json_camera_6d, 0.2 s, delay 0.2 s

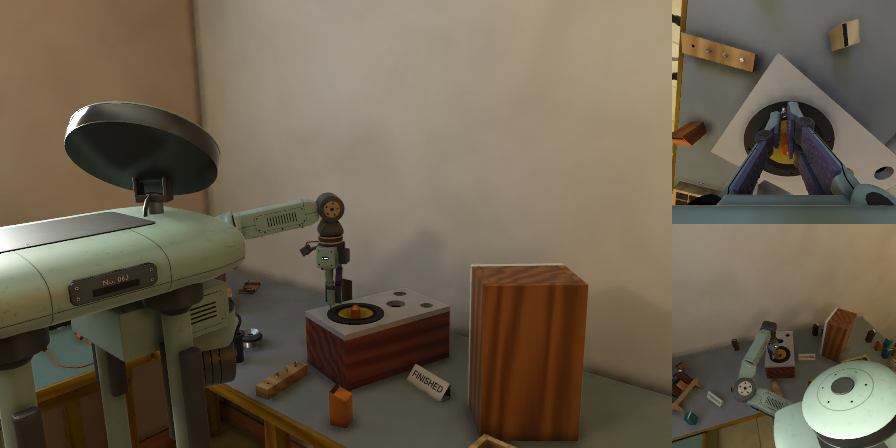R -9 196 1508, 3 98 21, 35 -21 91, 7. Base. Camera 701, -3 -98 -21
{"arm": {"position": [-0.009, 0.196, 1.508], "rotation": [-0.937, -0.048, 0.347, 0.349, -0.210, 0.913], "gripper": 0.007}, "base": [0.000, 0.000, 0.000]}

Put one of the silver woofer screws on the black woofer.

{"arm": {"position": [-0.009, 0.210, 1.512], "rotation": [-0.936, -0.048, 0.347, 0.350, -0.209, 0.913], "gripper": 0.000}, "base": [0.000, 0.000, 0.000]}
